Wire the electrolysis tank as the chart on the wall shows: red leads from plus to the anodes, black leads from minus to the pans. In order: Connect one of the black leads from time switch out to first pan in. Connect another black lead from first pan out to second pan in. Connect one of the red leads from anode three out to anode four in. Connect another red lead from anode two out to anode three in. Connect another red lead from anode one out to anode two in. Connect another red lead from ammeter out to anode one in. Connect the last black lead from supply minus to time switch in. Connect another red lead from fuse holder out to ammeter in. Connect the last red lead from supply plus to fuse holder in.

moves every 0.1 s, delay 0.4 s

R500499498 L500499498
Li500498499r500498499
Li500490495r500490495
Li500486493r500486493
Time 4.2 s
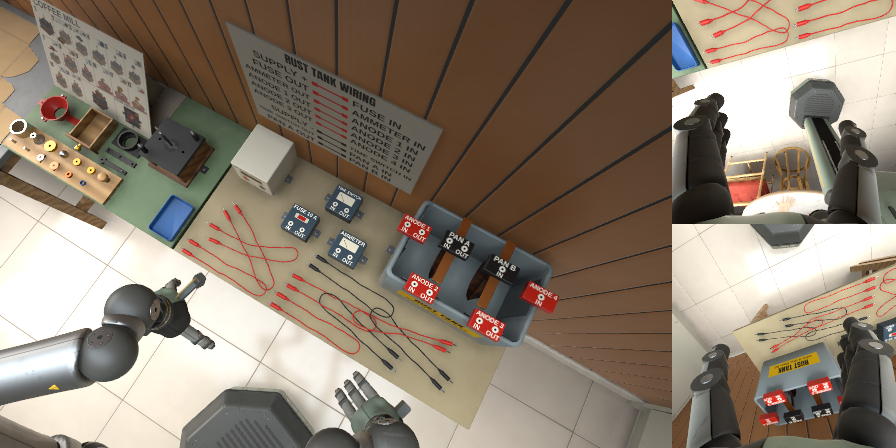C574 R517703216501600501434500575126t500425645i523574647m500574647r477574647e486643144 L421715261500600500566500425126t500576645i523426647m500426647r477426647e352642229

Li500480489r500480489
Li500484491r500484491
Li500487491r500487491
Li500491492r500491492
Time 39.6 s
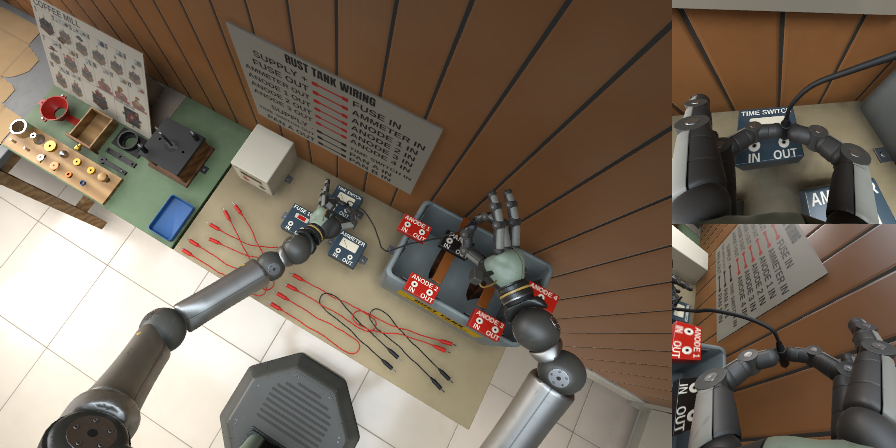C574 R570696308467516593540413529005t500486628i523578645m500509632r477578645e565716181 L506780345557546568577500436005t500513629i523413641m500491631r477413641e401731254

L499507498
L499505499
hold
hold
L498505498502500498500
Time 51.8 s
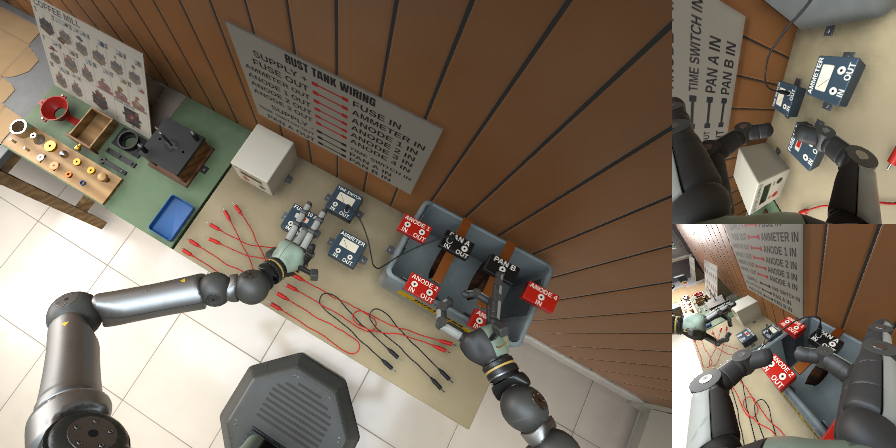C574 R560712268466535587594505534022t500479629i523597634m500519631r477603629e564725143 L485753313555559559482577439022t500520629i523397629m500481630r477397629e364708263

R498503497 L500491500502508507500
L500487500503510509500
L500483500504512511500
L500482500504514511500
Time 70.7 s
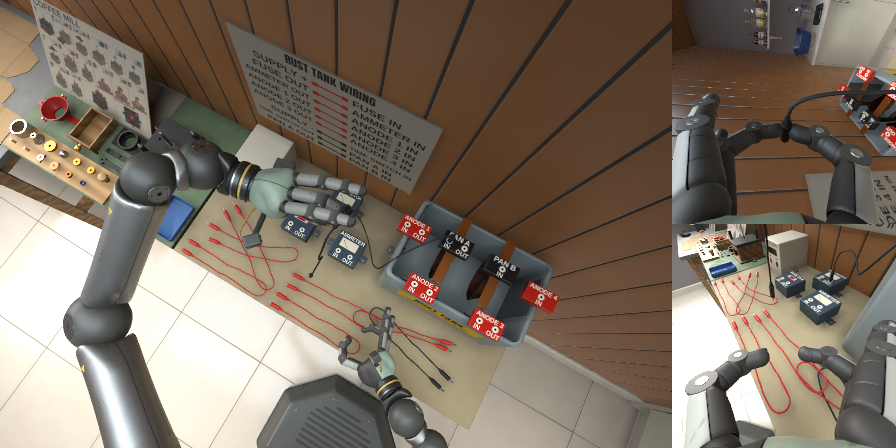C574 R512766254456546577587500550030t500475629i523599633m500523631r477603629e570742125 L502646295594509466492600503006t500515629i523422646m500491631r477423646e400672257

hold
hold
hold
hold
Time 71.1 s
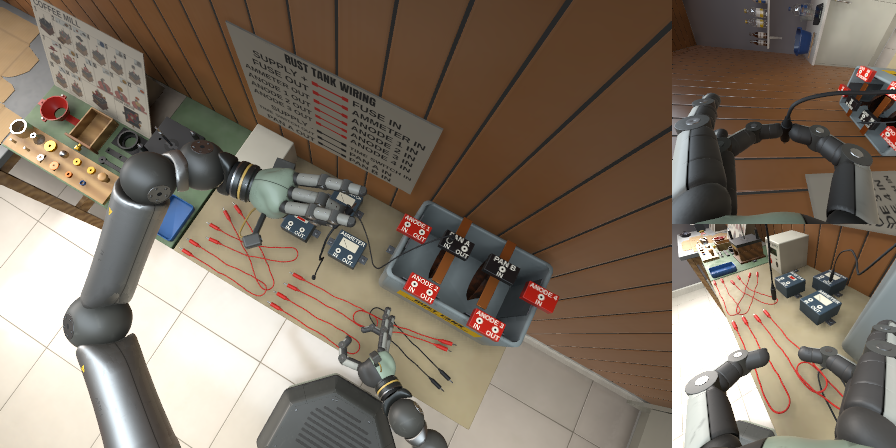C574 R512766254456546577587500550030t500475629i523599633m500523631r477603629e570742125 L502646295594509466492600503006t500515629i523422646m500491631r477423646e400672257

hold
hold
hold
hold
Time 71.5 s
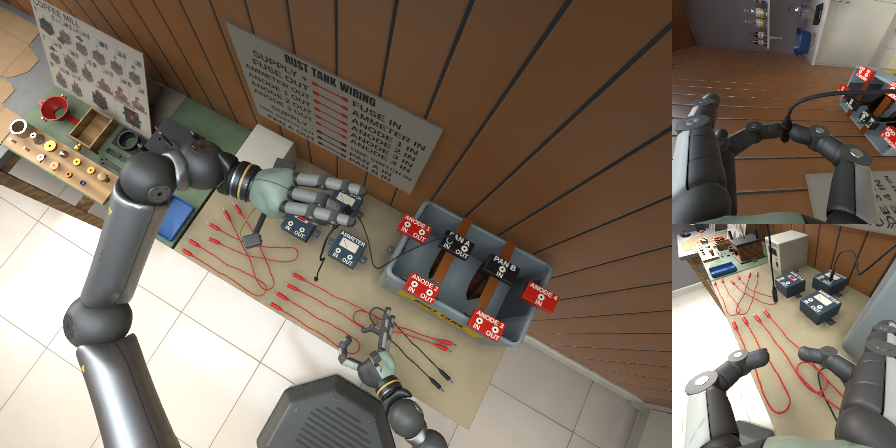C574 R512766254456546577587500550030t500475629i523599633m500523631r477603629e570742125 L502646295594509466492600503006t500515629i523422646m500491631r477423646e400672257

hold
hold
hold
hold
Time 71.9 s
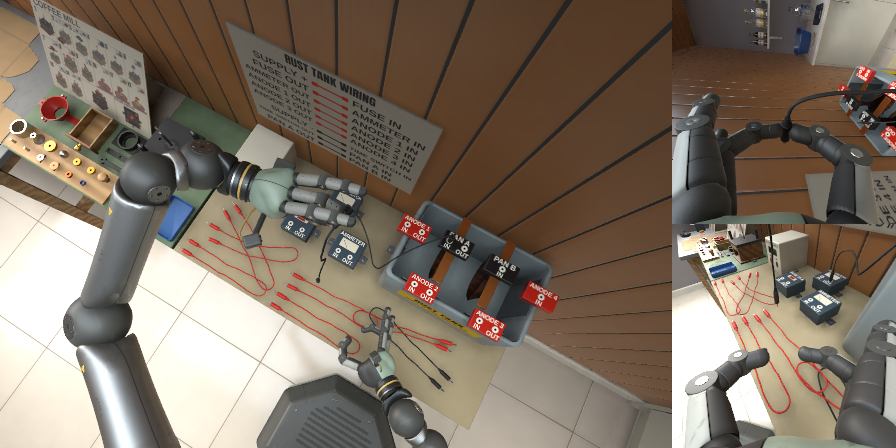C574 R512766254456546577587500550030t500475629i523599633m500523631r477603629e570742125 L502646295594509466492600503006t500515629i523422646m500491631r477423646e400672257

hold
hold
hold
hold
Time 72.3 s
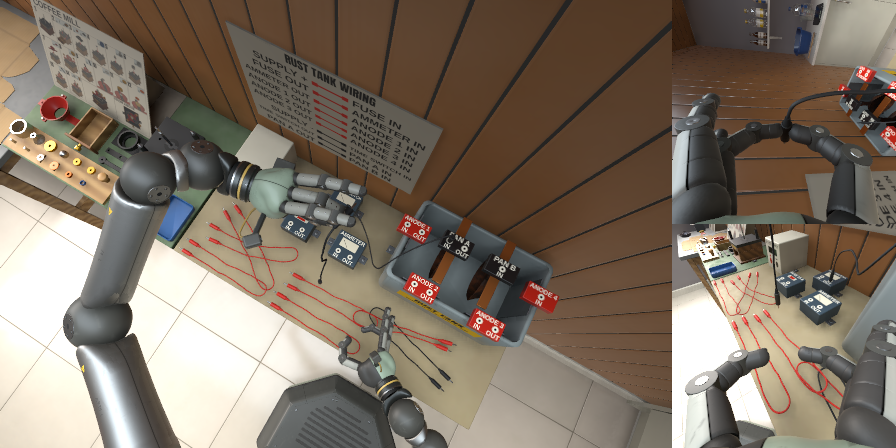C574 R512766254456546577587500550030t500475629i523599633m500523631r477603629e570742125 L502646295594509466492600503006t500515629i523422646m500491631r477423646e400672257

hold
hold
hold
hold
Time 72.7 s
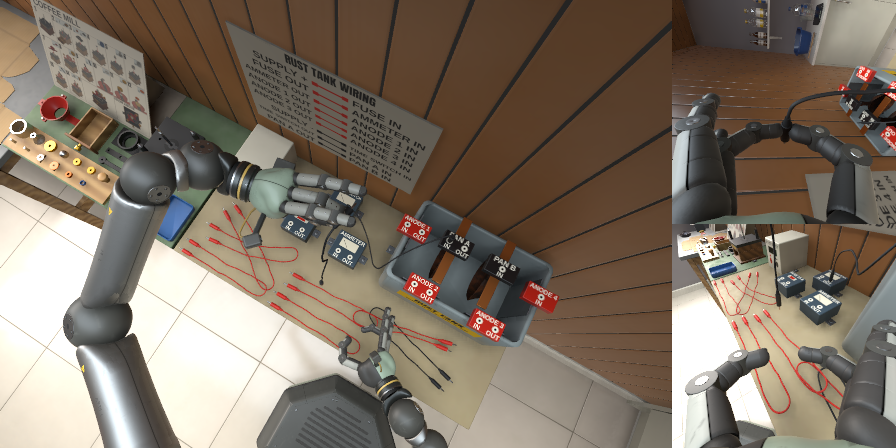C574 R512766254456546577587500550030t500475629i523599633m500523631r477603629e570742125 L502646295594509466492600503006t500515629i523422646m500491631r477423646e400672257

hold
hold
hold
hold
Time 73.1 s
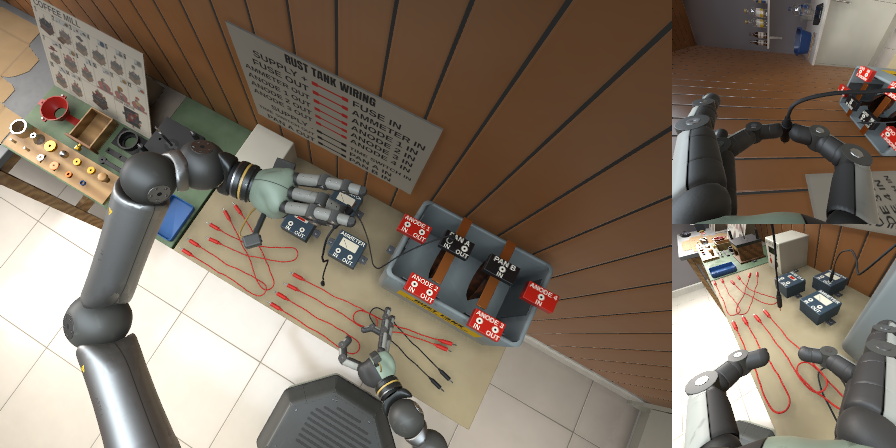C574 R512766254456546577587500550030t500475629i523599633m500523631r477603629e570742125 L502646295594509466492600503006t500515629i523422646m500491631r477423646e400672257

hold
hold
hold
hold
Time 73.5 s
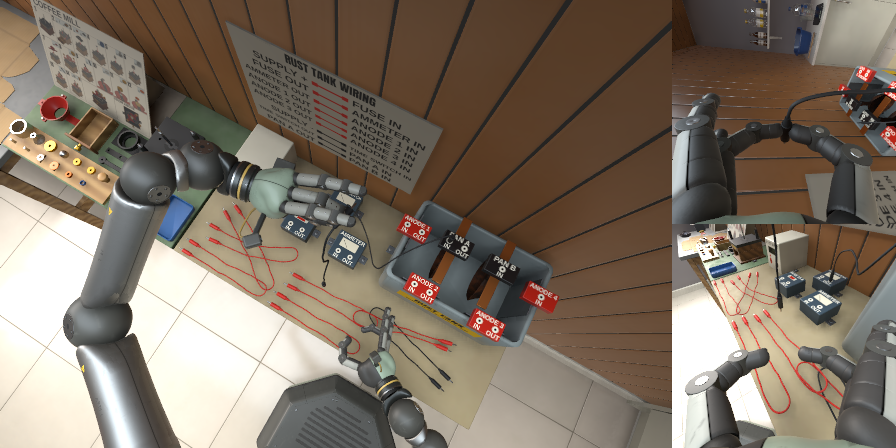C574 R512766254456546577587500550030t500475629i523599633m500523631r477603629e570742125 L502646295594509466492600503006t500515629i523422646m500491631r477423646e400672257

hold
hold
hold
hold
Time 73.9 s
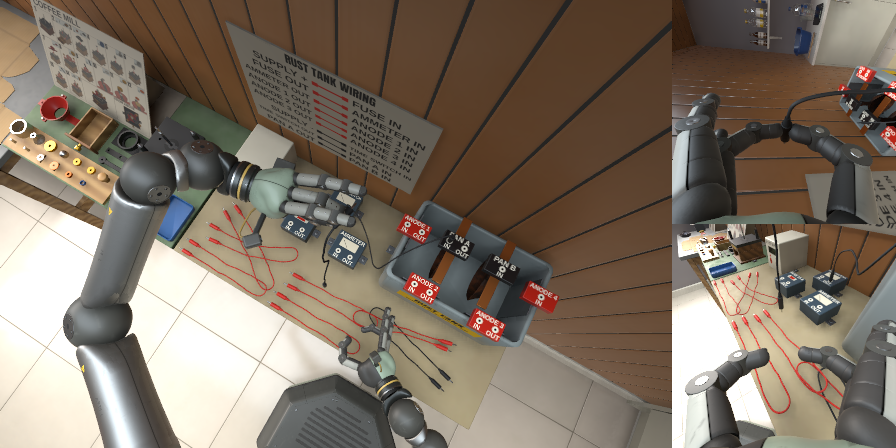C574 R512766254456546577587500550030t500475629i523599633m500523631r477603629e570742125 L502646295594509466492600503006t500515629i523422646m500491631r477423646e400672257

hold
hold
hold
hold
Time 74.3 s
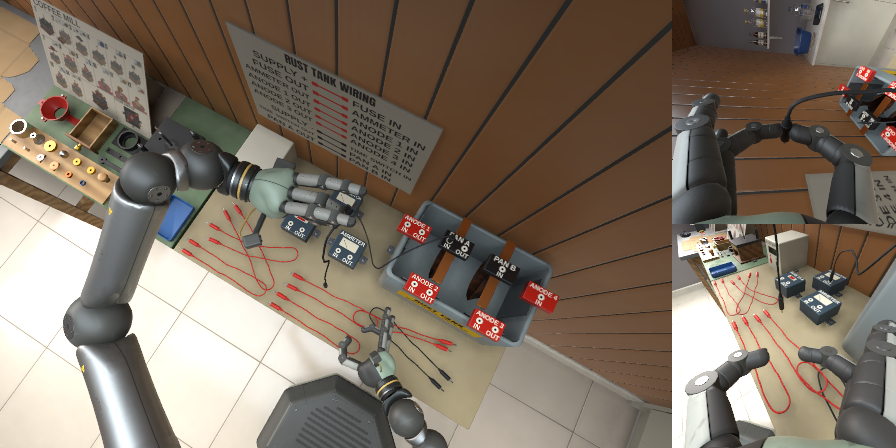C574 R512766254456546577587500550030t500475629i523599633m500523631r477603629e570742125 L502646295594509466492600503006t500515629i523422646m500491631r477423646e400672257

hold
hold
R490507517e493501521
R480515534499500499500e483502538
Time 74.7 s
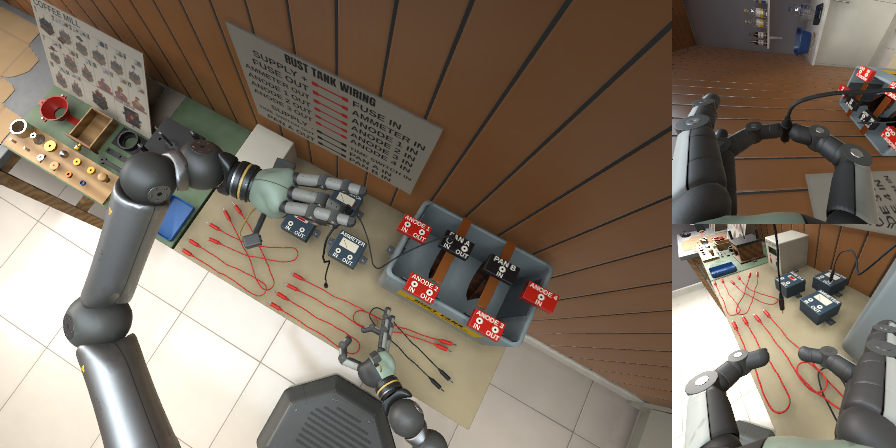C574 R512766254456546577587500550030t500475629i523599633m500523631r477603629e570742125 L502646295594509466492600503006t500515629i523422646m500491631r477423646e400672257

R475518542e477501545
R474518541499500499500e476498544
R475518540
R477516537499500499500
